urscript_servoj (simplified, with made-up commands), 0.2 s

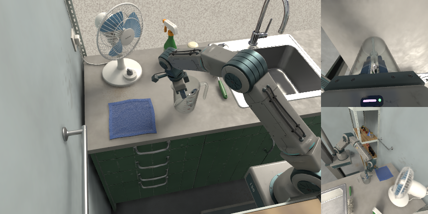R joints 50 47 -12 77 -7 65 -55, 325 -516 88, -30 0 -95, 0 -100 1, 20. Torso joints 590. Camera 581 238 948, -13 -62 -77, -98 19 0
servoj([0.8652, 0.8215, -0.2168, 1.3515, -0.1191, 1.1420, -0.9648])
rq_move(209)
set_torso([0.590])

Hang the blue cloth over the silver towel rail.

servoj([0.8651, 0.8059, -0.2175, 1.3466, -0.1202, 1.1612, -0.9691])
